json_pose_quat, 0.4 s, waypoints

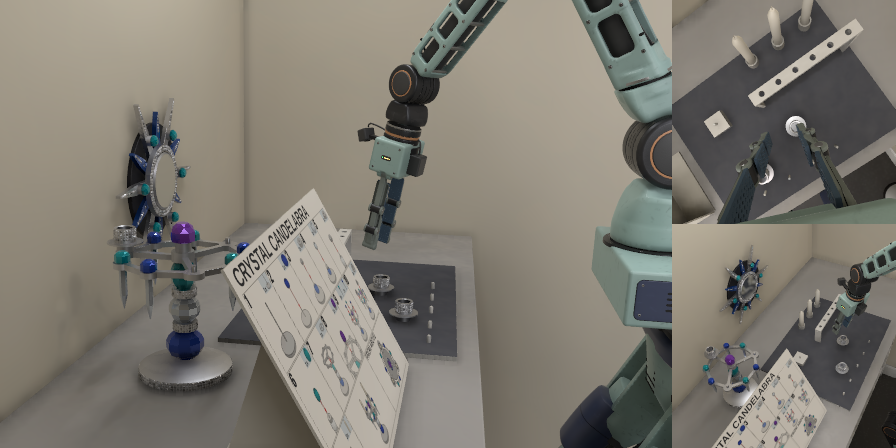R 472 -161 931, 19 -6 -98, -33 -95 0, 45. Base. Camera 338 1184 1268, 15 -96 -23, -99 -16 2
{"arm": {"position": [0.472, -0.161, 0.931], "rotation": [0.015, 0.981, -0.165, 0.102], "gripper": 0.045}, "base": [0.000, 0.000, 0.000]}

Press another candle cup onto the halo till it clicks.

{"arm": {"position": [0.456, -0.181, 0.895], "rotation": [0.013, 0.979, -0.185, 0.084]}}
